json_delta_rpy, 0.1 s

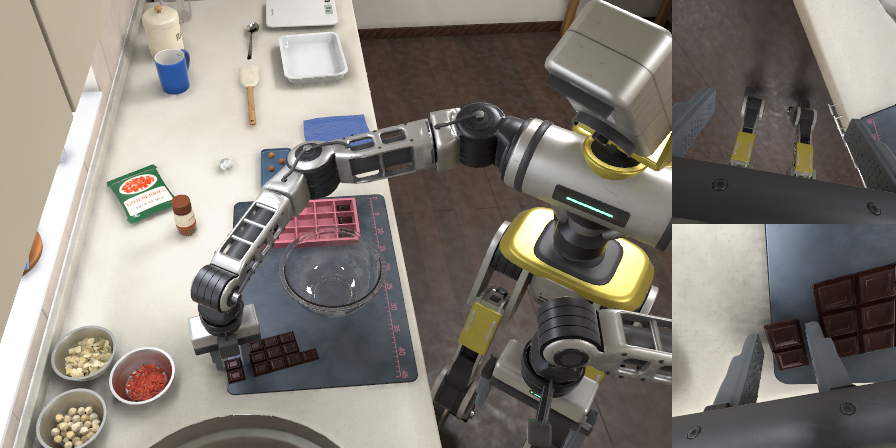R 531 -422 24, 0 0 -100, -77 64 0, 37. L 463 55 228, 0 0 -100, 0 -100 0, 110. Base. Camera 913 60 1011, -56 -38 -73, -56 83 0

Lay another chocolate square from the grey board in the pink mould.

{"right": {"position": {"x": 0.1, "y": 0.1, "z": -2.1}}}
